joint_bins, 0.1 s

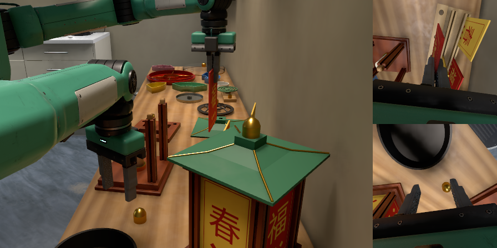R joints 89 41 -96 123 -94 85 -148, 459 -135 130, 0 1 -100, -77 64 1, 56. L joints 100 37 -91 85 97 -94 -57, 666 211 261, 1 0 -100, 96 -27 1, 3. Torso joints 600. Base. Camera 582 -688 472, 1 93 -36, 100 -1 0

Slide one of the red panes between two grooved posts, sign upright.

128 128 128 128 128 128 128 129 133 130 132 138 133 123 136 0 128 128 128 128
